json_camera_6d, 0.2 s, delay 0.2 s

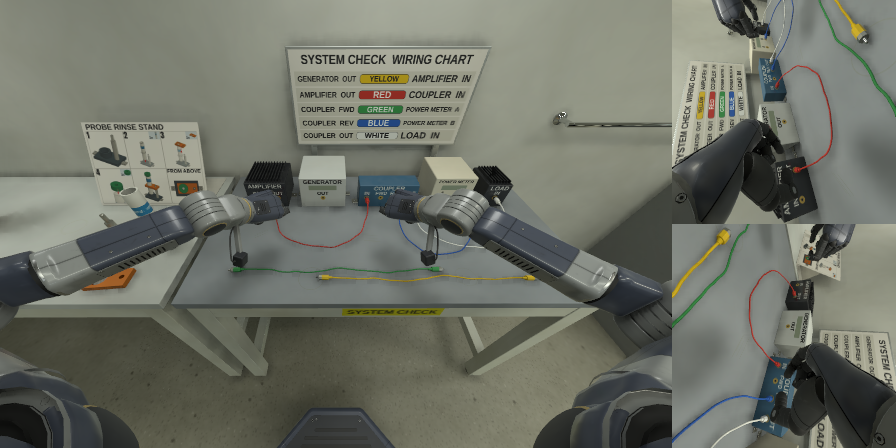R 185 -25 645, 29 6 95, -91 -28 30, 11, tips 17 28 107, 18 66 108, 6 43 74, -10 41 66, -21 39 60. L -193 -23 643, -30 6 95, -91 28 -30, 13, tips 17 -27 106, 17 -66 108, 6 -44 74, -10 -40 66, -21 -39 59. Base. Head 0 44. Camera 564, 0 -72 -70
{"right": {"position": [0.185, -0.025, 0.645], "rotation": [-0.286, 0.958, 0.024, -0.913, -0.280, 0.298], "gripper": 0.011, "thumb": [0.017, 0.028, 0.107], "index": [0.018, 0.066, 0.108], "middle": [0.006, 0.043, 0.074], "ring": [-0.010, 0.041, 0.066], "little": [-0.021, 0.039, 0.060]}, "left": {"position": [-0.193, -0.023, 0.643], "rotation": [0.290, 0.956, 0.028, -0.909, 0.285, -0.303], "gripper": 0.013, "thumb": [0.017, -0.027, 0.106], "index": [0.017, -0.066, 0.108], "middle": [0.006, -0.044, 0.074], "ring": [-0.010, -0.040, 0.066], "little": [-0.021, -0.039, 0.059]}, "base": [0.000, 0.000, 0.000], "head": [0.001, 0.767]}

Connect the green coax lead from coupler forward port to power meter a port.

{"right": {"position": [0.202, 0.005, 0.630], "rotation": [-0.469, 0.876, 0.112, -0.746, -0.462, 0.479], "gripper": 0.012, "thumb": [0.017, 0.028, 0.107], "index": [0.018, 0.066, 0.108], "middle": [0.006, 0.044, 0.074], "ring": [-0.010, 0.041, 0.066], "little": [-0.021, 0.039, 0.060]}, "left": {"position": [-0.209, 0.007, 0.628], "rotation": [0.473, 0.873, 0.116, -0.741, 0.465, -0.485], "gripper": 0.012, "thumb": [0.017, -0.028, 0.106], "index": [0.017, -0.066, 0.107], "middle": [0.006, -0.044, 0.074], "ring": [-0.010, -0.040, 0.066], "little": [-0.021, -0.039, 0.059]}, "base": [0.000, 0.000, 0.000], "head": [0.001, 0.767]}
